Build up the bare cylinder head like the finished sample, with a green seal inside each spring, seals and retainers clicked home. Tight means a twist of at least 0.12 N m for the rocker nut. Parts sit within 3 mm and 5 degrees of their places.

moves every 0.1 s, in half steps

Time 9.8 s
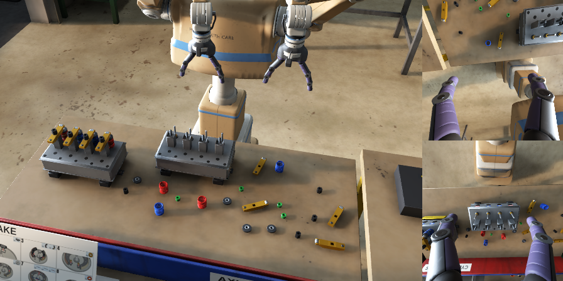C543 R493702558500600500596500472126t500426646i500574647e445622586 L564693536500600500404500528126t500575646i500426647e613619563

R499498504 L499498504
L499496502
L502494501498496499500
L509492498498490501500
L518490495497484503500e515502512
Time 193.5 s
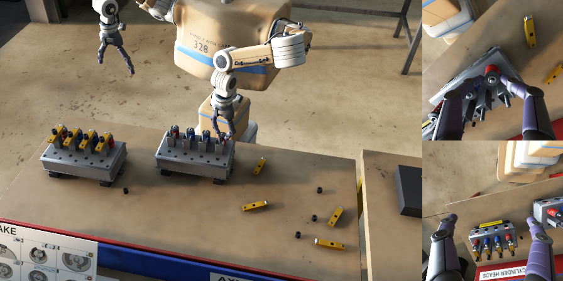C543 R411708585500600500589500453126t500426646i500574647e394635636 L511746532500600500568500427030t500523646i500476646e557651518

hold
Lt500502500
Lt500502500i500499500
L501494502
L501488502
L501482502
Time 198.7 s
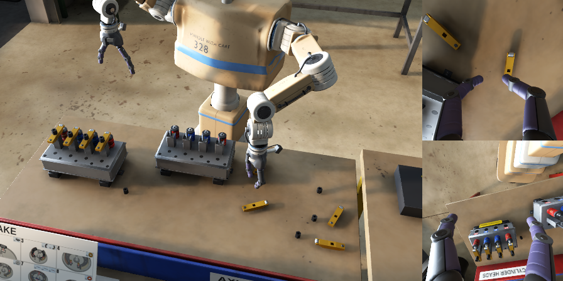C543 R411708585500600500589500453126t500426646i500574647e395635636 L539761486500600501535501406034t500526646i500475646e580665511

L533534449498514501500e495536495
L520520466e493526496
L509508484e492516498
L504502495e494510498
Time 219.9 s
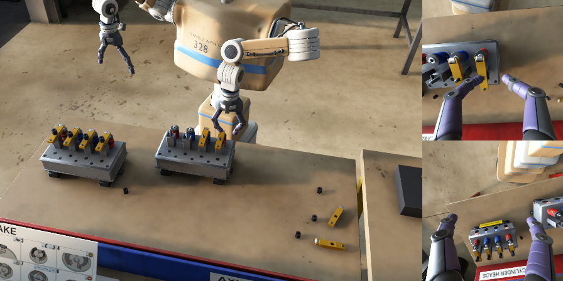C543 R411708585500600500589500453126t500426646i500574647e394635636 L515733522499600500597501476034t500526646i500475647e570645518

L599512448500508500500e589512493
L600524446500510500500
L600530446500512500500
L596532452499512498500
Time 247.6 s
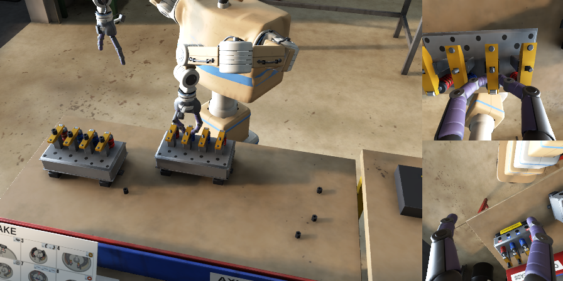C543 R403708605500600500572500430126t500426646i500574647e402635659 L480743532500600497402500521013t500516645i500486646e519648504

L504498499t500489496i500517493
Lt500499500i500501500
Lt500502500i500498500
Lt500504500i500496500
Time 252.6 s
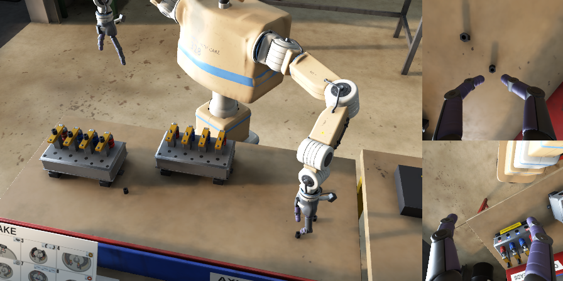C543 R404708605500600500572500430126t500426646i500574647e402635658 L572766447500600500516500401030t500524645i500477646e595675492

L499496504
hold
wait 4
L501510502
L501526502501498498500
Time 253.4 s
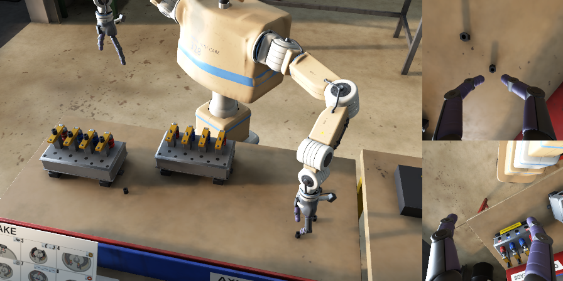C543 R404708605500600500572500430126t500426646i500574647e402635658 L572767447500600500516500401030t500524645i500477646e595675492

L501538504
L499542504e485526494
L501534502
L503526503
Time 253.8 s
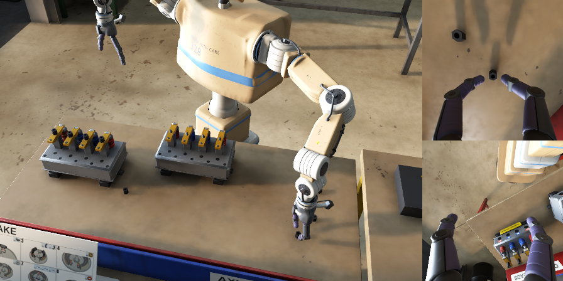C543 R403708605500600500572500430126t500426646i500574647e402635659 L572776447501600500517500401030t500524645i500477646e592679490

L499512502
L499504504
hold
hold
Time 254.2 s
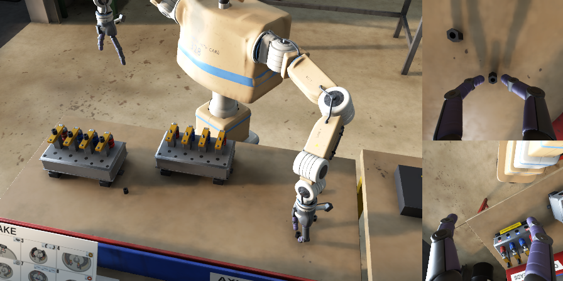C543 R403708605500600500572500430126t500426646i500574647e402635659 L572778448501600500517500401030t500524645i500477646e592680490

hold
Lt500496500i500504500
hold
Li500504500
Lt500496500i500504500
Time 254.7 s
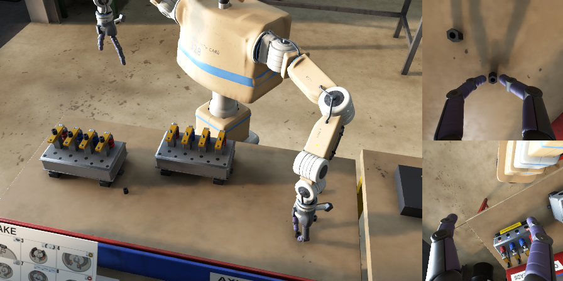C543 R404708605500600500572500430126t500426646i500574647e402635659 L572778448501600500517500401022t500520645i500481646e592680490

Li500504500
Lt500496500i500504500
Lt500496500i500504500
Li500504500
Lt500501500i500501500
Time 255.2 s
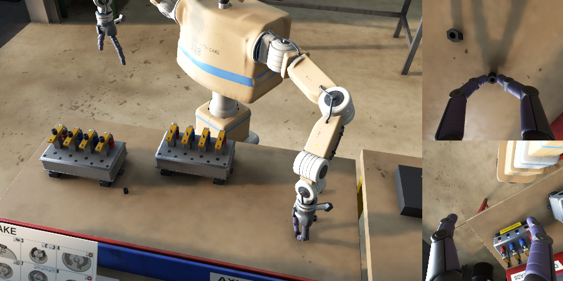C543 R404708605500600500572500430126t500426646i500574647e402635658 L572778448501600500517500401013t500515646i500485647e592680490

Lt500496498i500509497
Lt500489496i500516493
Lt500485494i500521490
L495490503
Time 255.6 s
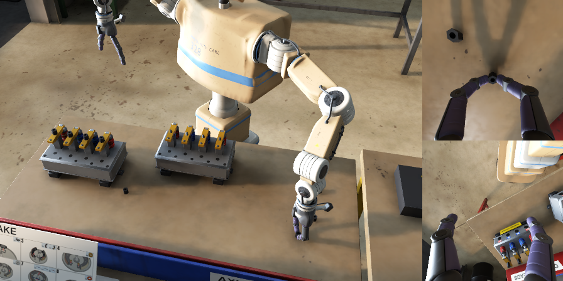C543 R404708605500600500572500430126t500426646i500574647e402635658 L572778448501600500517500401010t500514645i500487646e592680490

L488480507t500486494i500521490
L475470516500494500500
L456462525500484500500
L437458533500474500500
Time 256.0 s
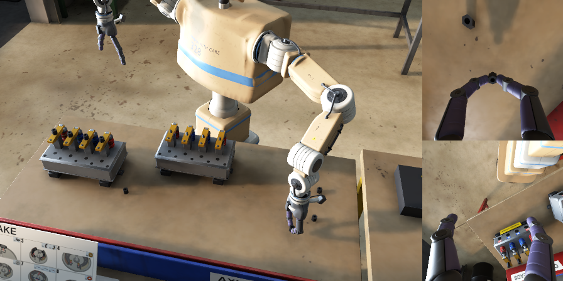C543 R404708605500600500572500430126t500426646i500574647e402635659 L565772451501600500525500403010t500514645i500487646e593679491

L424456542500466500500
L421458547502462501500
L420458549502462501500
L420458551502460501500e464480486
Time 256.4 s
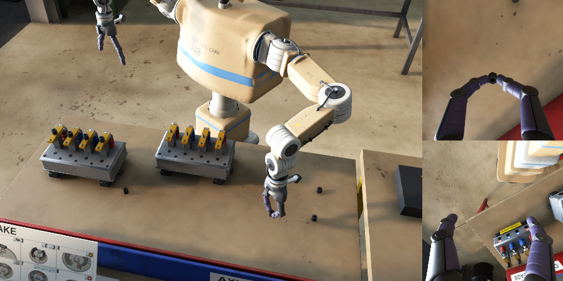C543 R403708605500600500572500430126t500426646i500574647e402635658 L548763460501600500550500413010t500514645i500487646e590676489

L421458553502460501500e456468486
L421458553500462500500e454462485
L421460555500462500500e445458487
L422460558502460501500e443462489
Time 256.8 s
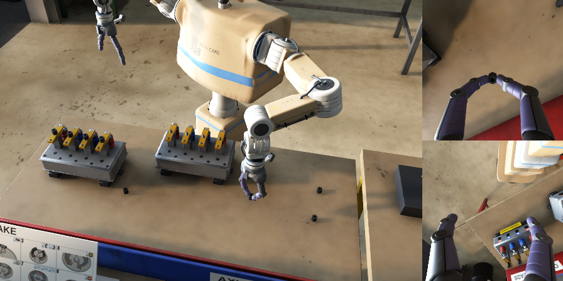C543 R403708605500600500572500430126t500426646i500574647e402635658 L532755471501600499572499430010t500514645i500487646e581669486

L422460558502458501500e438460491
L424460558502460501500e435462495
L426460559502460501500e427456501
L424460560499460502500e426460505
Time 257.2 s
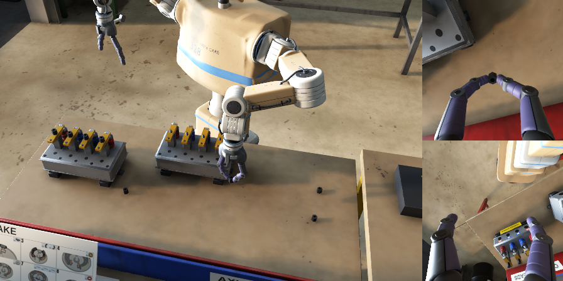C543 R403708605500600500572500430126t500426646i500574647e402635658 L516748483501600500589499454010t500514645i500487646e567660486

L424462560499460502500e425464509
L425464562502460501500e424462514
L427464563502460501500e424464519
L429464564502460501500e426472521
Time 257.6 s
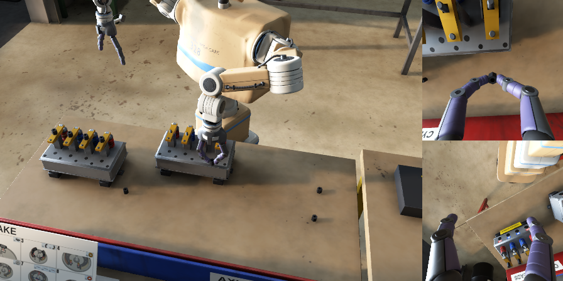C543 R403708605500600500572500430126t500426646i500574647e402635659 L500740496501600500598499481010t500514645i500487646e551652489

L428464565501460502500e425476525
L428468565499460502500e425470533
L430472566500460500500e425474540
L434474569502460501500e427484540
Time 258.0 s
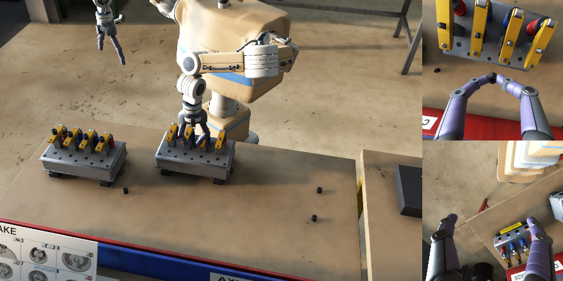C543 R403708605500600500572500430126t500426646i500574647e402635659 L485734510501600500600499509010t500514645i500487646e535646496

L433476571502460501500e429492541
L433482571499462502500
L435490569499464502500
L441496563502466501500
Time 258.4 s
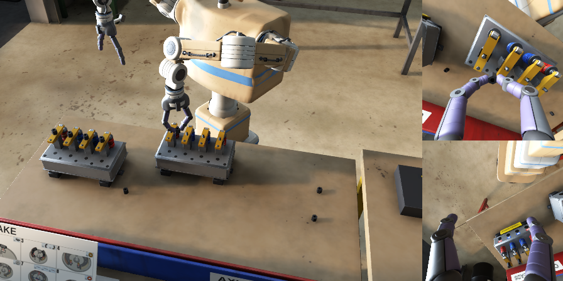C543 R403708605500600500572500430126t500426646i500574647e402635659 L470732525501600500593499536010t500514645i500487646e520645505

L456500548502472501500
L473502530499482502500
L488502513499492502500
L497500503
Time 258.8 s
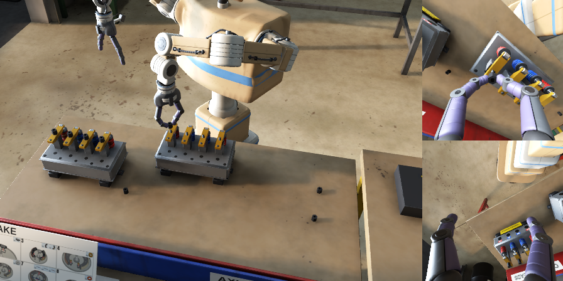C543 R403708605500600500572500430126t500426646i500574647e402635658 L464732530501600500588499547010t500514645i500487646e513647511

L502498501
L504498501499500502500
hold
hold
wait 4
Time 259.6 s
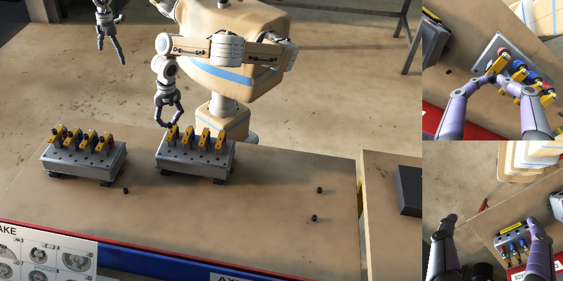C543 R403708605500600500572500430126t500426646i500574647e402635659 L464732530500600500588500547010t500514645i500487646e513647511

hold
L507498498
hold
hold
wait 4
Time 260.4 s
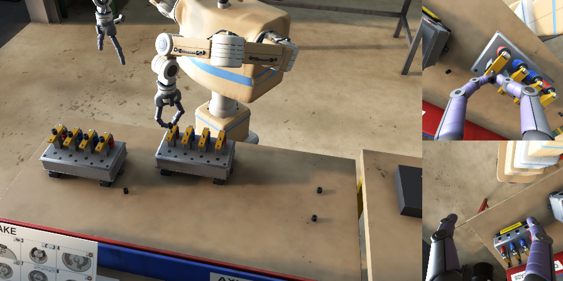C543 R403708605500600500572500430126t500426646i500574647e402635659 L465732530500600500588500547010t500514645i500487646e513647510

L504502499
L504506499
L504510499
L504512501
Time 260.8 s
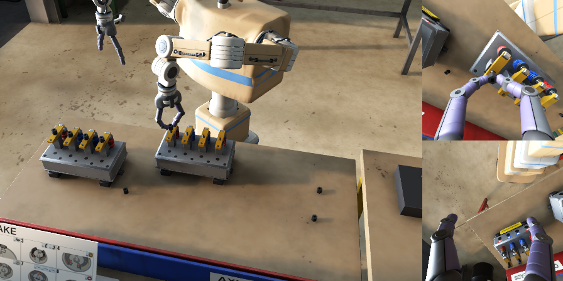C543 R403708605500600500572500430126t500426646i500574647e402635659 L465734530500600500588500547010t500514645i500487646e513648510

L504514501
L504512501
hold
hold
hold
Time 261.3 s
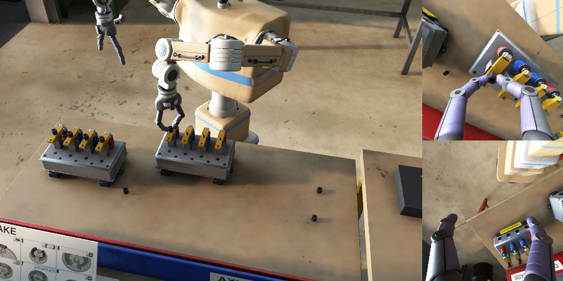C543 R403708605500600500572500430126t500426646i500574647e402635659 L465737530500600500588500547010t500514645i500487646e512650509

L504500499500520500500t500482491i500527486e498494506
L504500499500544500500t500469481i500543469
L504498499500574500500t500460470i500553451
L502498501500600500500
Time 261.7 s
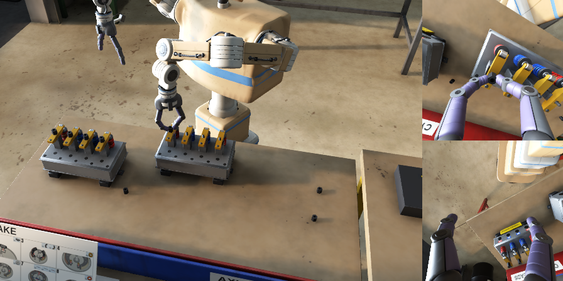C543 R403708605500600500572500430126t500426646i500574647e402635659 L465737530500600500598500518008t500512645i500487646e513648510

L502498501500612500500i500553450e498480516
L502498501500614500500
L502498501500614500500
L504498501500614500500e500480516
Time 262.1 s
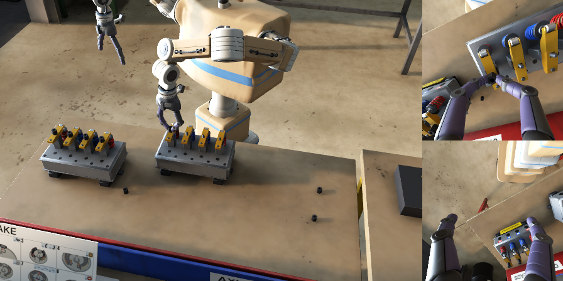C543 R403708605500600500572500430126t500426646i500574647e402635659 L465737530500600500581500441008t500512644i500487645e513644513

L504498501500616500500
L504498501500614500500
L504498501500616500500
L504498501500616500500e498480522
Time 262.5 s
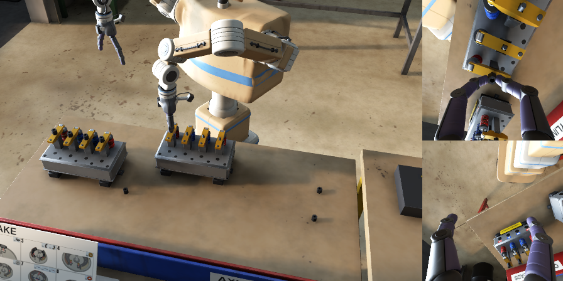C543 R403708605500600500572500430126t500426646i500574647e402635659 L465737530500600500510500400008t500512644i500487645e513640516

L504498501500616500500
L504498501500614500500
L506498502500614500500
L506498502499614502500e498494508
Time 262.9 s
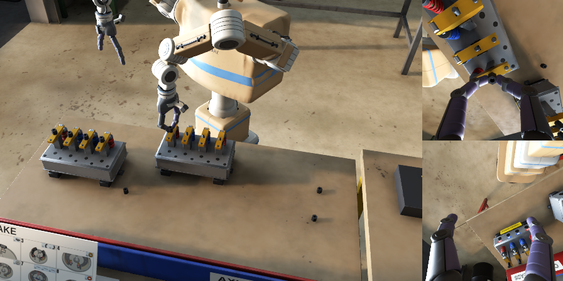C543 R403708605500600500572500430126t500426646i500574647e402635659 L465737530501600500432501426008t500512644i500487645e513636520

L506498502499616502500e499502498
L506498502500614500500
L506498500500614500500e498504499
L506498500500614500500e499506496
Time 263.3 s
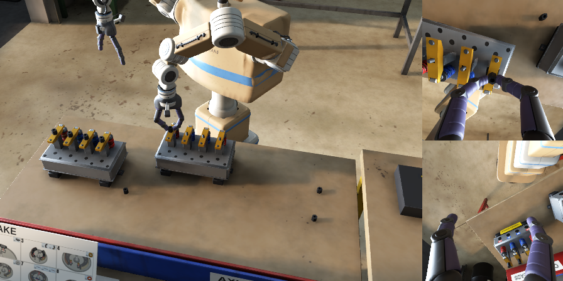C543 R403708605500600500572500430126t500426646i500574647e402635659 L465737530500600500400500501008t500512644i500487645e513635521

L506498500500616500500
L506498500500616500500e499504498
L504498499499614502500
L504498499502612501500e499506496
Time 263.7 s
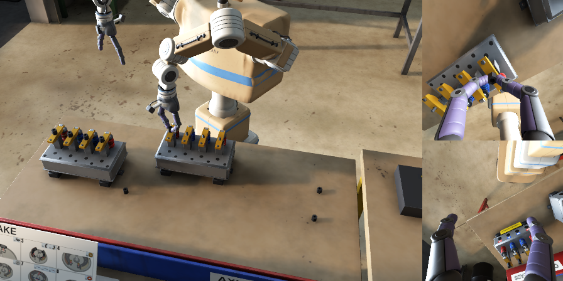C543 R403708605500600500572500430126t500426646i500574647e402635659 L465737530501600500427500568008t500512644i500487645e513635521

L504498499500616500500e497506495
L504498499500612500500
L504498499500614500500e499504498
L504498499502610501500
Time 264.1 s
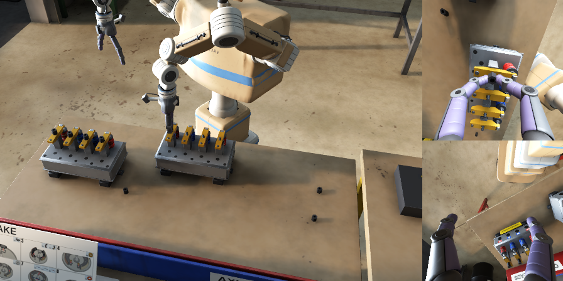C543 R403708605500600500572500430126t500426646i500574647e402635658 L465737530501600500511500599008t500512644i500487645e513636521

L504498499502586501500
L504498499500554500500
L504498499500526500500
hold
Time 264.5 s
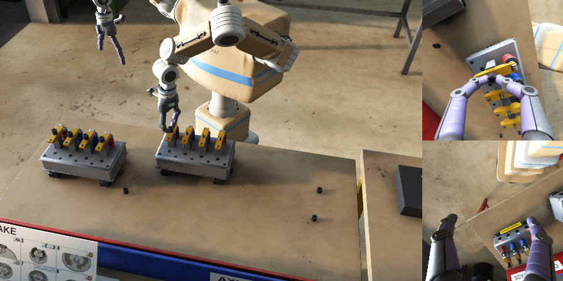C543 R403708605500600500572500430126t500426646i500574647e402635658 L465737530501600500553500585008t500512644i500487645e513635522

hold
Lt500469480i500545466
L502498499500496500500t500488495i500518492
L502498499500486500500t500501500i500499500
L504498499500474500500t500503500i500497500
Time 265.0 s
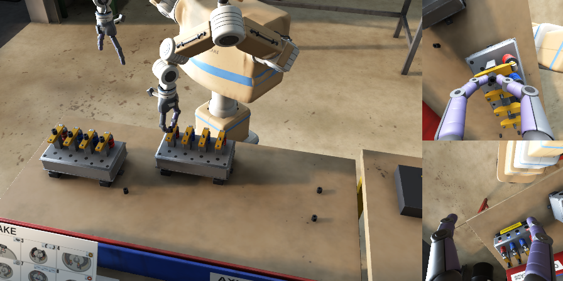C543 R403708605500600500572500430126t500426646i500574647e402635658 L465737530500600500550500586011t500514645i500486646e513635522

L504498499500442500500t500503500i500496500
L502498501500410500500
L502498501500394500500t500501500
L502498501499390502500
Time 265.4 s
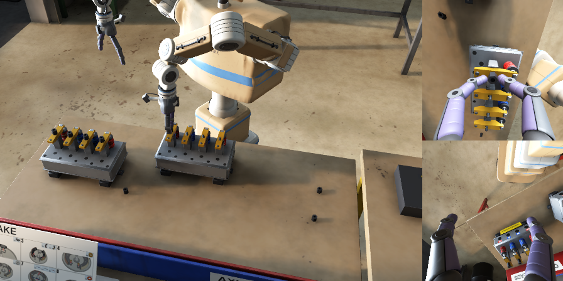C543 R403708605500600500572500430126t500426646i500574647e402635658 L465737530501600500497500600018t500517645i500482646e513638518

L504498501499388502500t500500499
L504498501500390500500
L504498501500392500500i500499500
L504496501500392500500t500501501
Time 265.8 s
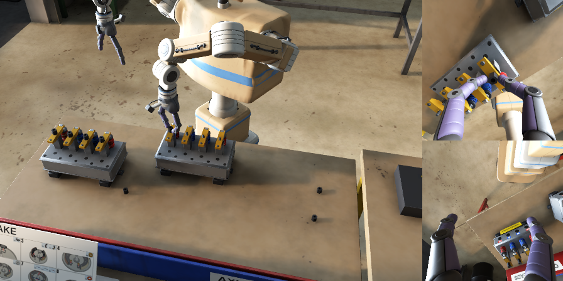C543 R403708605500600500572500430126t500426646i500574647e402635659 L465737530500600500425500567019t500518644i500482646e513642514

L502498501500392500500i500499500
L502498501501390498500
L502498501500390500500t500501500i500499500e493516494
L504498501498392499500t500502500
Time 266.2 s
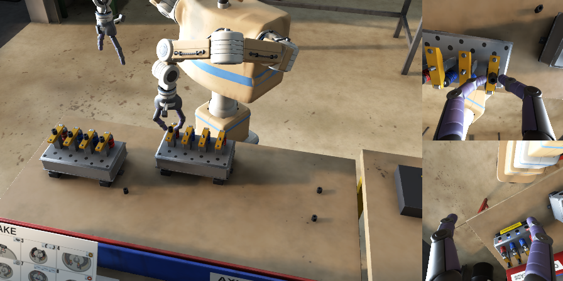C543 R403708605500600500572500430126t500426646i500574647e402635659 L465737530500600500400500494021t500519645i500481646e513646511

L504498501500392500500t500502501
L504498501500388500500
L502498499500392500500i500499501e496506501
L504498501500390500500
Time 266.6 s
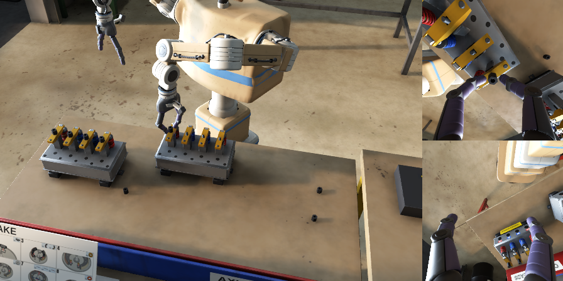C543 R403708605500600500572500430126t500426646i500574647e402635659 L465737530500600500434500425023t500521646i500480646e512649510

L504496501500390500500e497500503
L504498501500392500500e497500503
L502498501500390500500e496496505
L502498501500390500500e498502501
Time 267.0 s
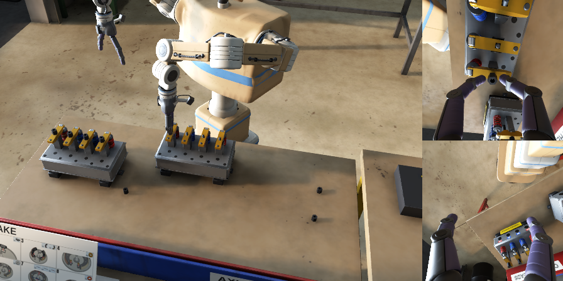C543 R403708605500600500572500430126t500426646i500574647e402635659 L465737530500600500508500400024t500521646i500480647e512648510

L504496499500390500500e498504499
L504498499500392500500e500502500
L504498501500392500500e498502501
L504498501500390500500e498500501
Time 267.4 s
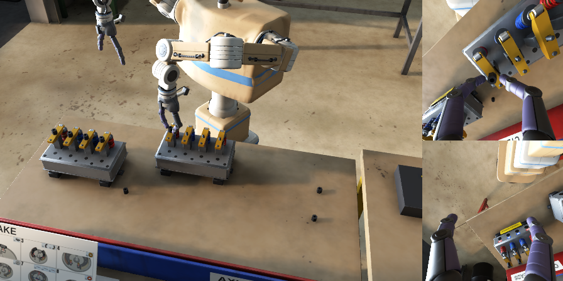C543 R403708605500600500572500430126t500426646i500574647e402635659 L465737530500600500577500436024t500521646i500480647e512649510

L502498501500388500500
L502498501500396500500e499498502
L504498501500434500500
L504496501500474500500
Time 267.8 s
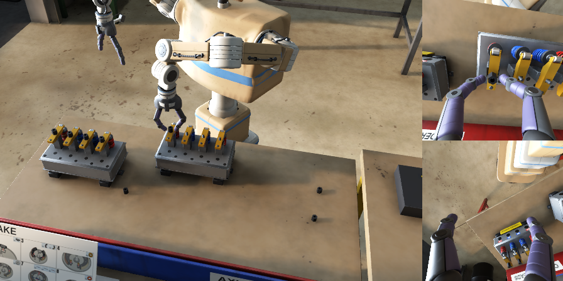C543 R403708605500600500572500430126t500426646i500574647e402635659 L465737530501600500600499498024t500521646i500480647e512648510

hold
L504498499
Lt500495500i500506500
L504498499499502502500
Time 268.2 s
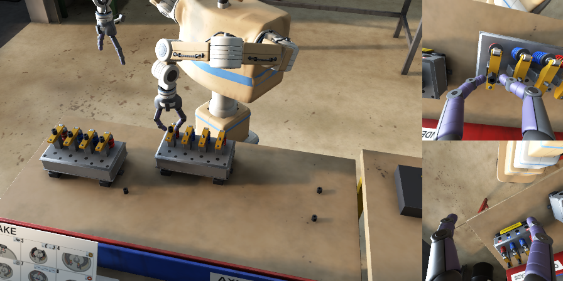C543 R403708605500600500572500430126t500426646i500574647e402635659 L465737530501600500600499500022t500519646i500481647e512648510

L502498501499506502500t500495500i500506500
L502498501500512500500t500495500i500506500
L504498501500526500500t500495500i500502499
L504498501500560500500t500483492i500525487e500488508
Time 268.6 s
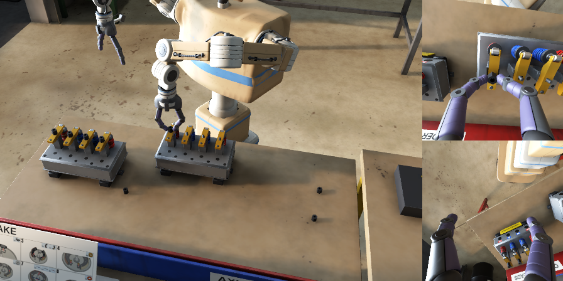C543 R403708605500600500572500430126t500426646i500574647e402635659 L465737530500600500599500490013t500515647i500485648e512648510

L504498501500594500500t500468480i500546467
L502498501500610500500t500459467i500555446
L502496501502614501500t500461468i500555447e502478515
L502496501502616501500t500460469
